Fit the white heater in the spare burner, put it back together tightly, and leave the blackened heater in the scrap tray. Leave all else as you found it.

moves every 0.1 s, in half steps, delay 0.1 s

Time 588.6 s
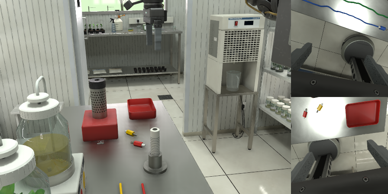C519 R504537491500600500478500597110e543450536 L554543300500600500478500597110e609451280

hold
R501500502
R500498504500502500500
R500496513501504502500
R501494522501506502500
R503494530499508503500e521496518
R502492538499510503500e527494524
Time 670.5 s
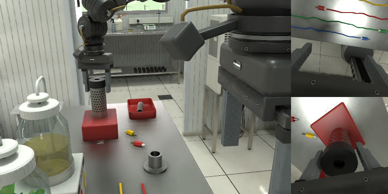C519 R455572475500600500400500509066e512484495 L527543312500600500492500600110e578451284

R500500500500380500500e500500500
R501498502500382500500e499500498
R501500502500380500500e499502498
R500500500500382500500
R500500500500382500500e500500500
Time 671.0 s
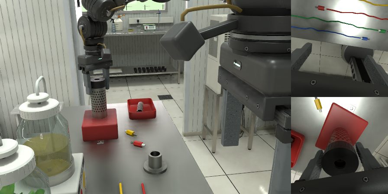C519 R455572475500600500442500419066e512484495 L527543312500600500492500600110e578451284

R500500500500380500500e499502498
R500500500499380498500e500502500
R500500500500382500500e499502498
R500500500500382500500e500500500
R500500500500380500500e500504504
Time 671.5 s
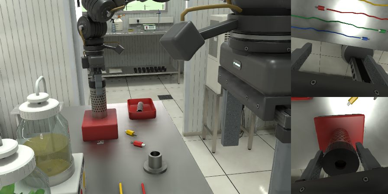C519 R455572475500600500540500408066e512484495 L527543312500600500492500600110e578451284

R501498502500380500500
R501500502499380498500e500500500
R502500499499380498500e500502500
R499500498500380500500
R500500500500380500500
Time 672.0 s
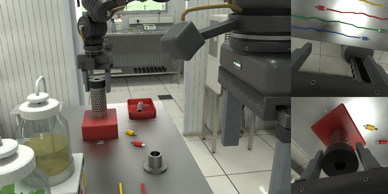C519 R455572474500600500599500489066e512484495 L527543312500600500492500600110e578451284

R500498500500388500481
R502498499500430500500
R501500502500482500500
R500500500500544500500
R501500502500590500500
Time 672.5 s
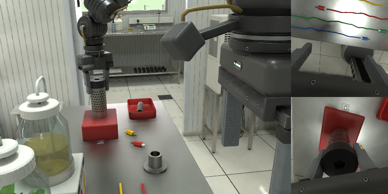C519 R455572474500600501582500557056e513480494 L527543312500600500492500600110e578451284

R501500502500616500500
R500500500500620500500
R500500500500620500500
R498500501498620501500
R498500501500620500500
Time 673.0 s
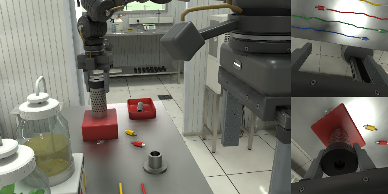C519 R455572474500600501595500469055e512486495 L527543312500600500492500600110e578451284

R498500501501618502500e499508503
R499500503501618502500e501498506
R499500503501618502500e501494502
R499500503501620502500e500500500
R499500503501618502500e500498500
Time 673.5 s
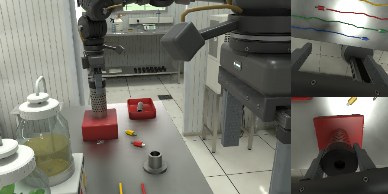C519 R455572474500600500521500402055e511488496 L527543312500600500492500600110e578451284

R499500503503620501500e500500500
R499500503503620501500e500500500
R499500503502620499500e500500500
R499500503502620499500e500498496
R499500503502620499500e500498496
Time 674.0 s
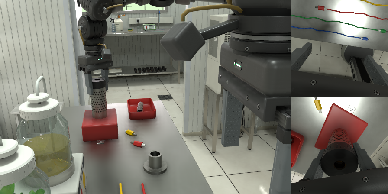C519 R455572474500600500427500432055e511488496 L527543312500600500492500600110e578451284

R499500503502618499500e500498496
R500500504502620499500e499502494
R500500504502620499500e499502494
R500500504502618499500e499502494
R500500504500618500500e500498496
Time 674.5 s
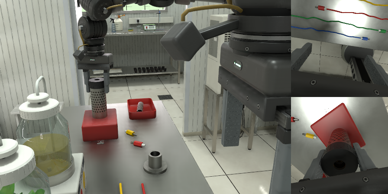C519 R455572474500600500404500529055e511488496 L527543312500600500492500600110e578451284

R500500504500618500500e500496496
R500500504500618500500e500500500
R500500504500620500500e499504498
R501500502500620500500e500500500
R501500502500620500500
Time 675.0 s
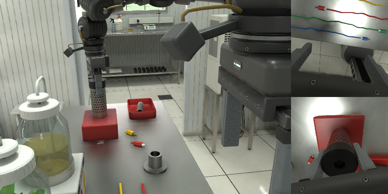C519 R455572474500600500477500597055e511488496 L527543312500600500492500600110e578451284

R501500502500612500500
R501500502500574500500
hold
hold
hold
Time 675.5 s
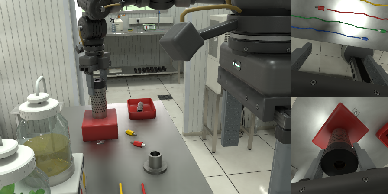C519 R455572474500600500549500587055e511491496 L527543312500600500492500600110e578451284

R501498502500498500511
R501498502500488500500
R501498502500454500500
R501500502500416500500
R500500500500394500500e502480495
R500500500500390500500
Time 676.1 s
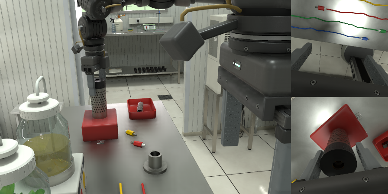C519 R455572475500600500521500598066e511490496 L527543312500600500492500600110e578451284

R500498500500390500500
R500498500500390500500
R502500499500390500500
R500500500500390500500e501492497
R500500500500390500500e500500500
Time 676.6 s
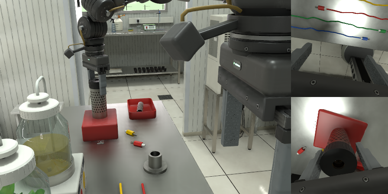C519 R455572475500600500432500573066e512484495 L527543312500600500492500600110e578451284

R500500500499390498500e499506498
R500500500499390498500
R500500500500390500500e500500500
R500500500501390502500
R503500501500396500480e500500500
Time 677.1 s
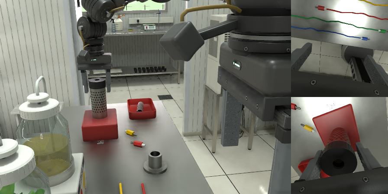C519 R455572475500600500401500486066e512484495 L527543312500600500492500600110e578451284

R500498500500434500500
R500500500500484500500
R500500500500540500500
R501500502500580500500
R501500502500600500500
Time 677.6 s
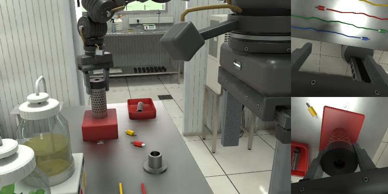C519 R455572474500600500413500450056e512485495 L527543312500600500492500600110e578451284

R501500502500604500500
R500500500500602500500e498510496
R500500500500602500500
R498500501500602500500e500500500
R498500501500602500500e501494502
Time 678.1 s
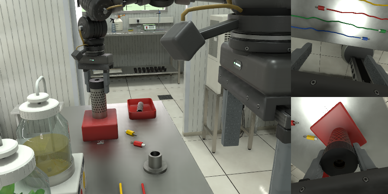C519 R455572474500600500407500536056e511489496 L527543312500600500492500600110e578451284

R498500501500592500500
R498500501500580500500e500500500
R499500503500576500500
R499500503500574500500e500498496
R499500503500576500500
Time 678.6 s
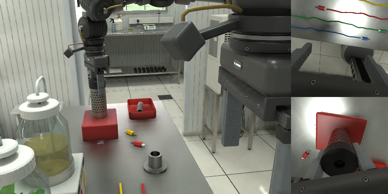C519 R455572474500600500455500590056e511488496 L527543312500600500492500600110e578451284

R499500503500572500500e500498496
R499500503500548500500
hold
R499500503500510500500
hold
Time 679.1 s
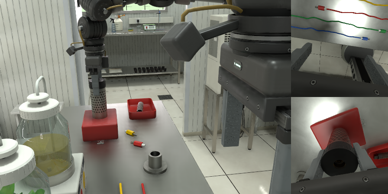C519 R455572474500600500498500600056e511488496 L527543312500600500492500600110e578451284

hold
R499500503500502500524
R499498503
R499496503
R500494500500502500500
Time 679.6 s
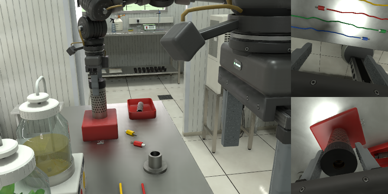C519 R455572475500600500500500600071e511488496 L527543312500600500492500600110e578451284

R502484499
R501470497
R500442500e507456496
R500420500e510438490
R500408500e514434488
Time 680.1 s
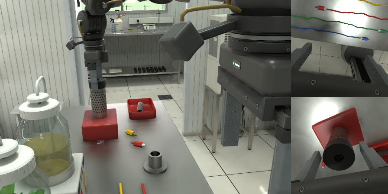C519 R455566475500600500501500600080e512484495 L527543312500600500492500600110e578451284

R502408499e516434483
R502430499e513450482
R500454500
R501480502
hold
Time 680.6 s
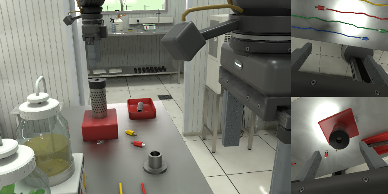C519 R455547474500600500501500600080e515470492 L527543312500600500492500600110e578451284

hold
hold
R500500500
hold
hold
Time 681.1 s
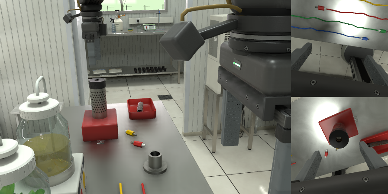C519 R455546475500600500501500600080e515470492 L527543312500600500492500600110e578451284

hold
R500500500
hold
hold
hold
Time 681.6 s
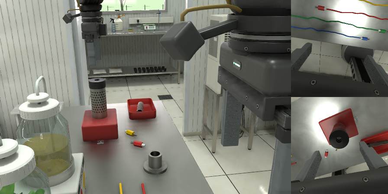C519 R455546475500600500501500600080e515470491 L527543312500600500492500600110e578451284

hold
hold
hold
hold
hold
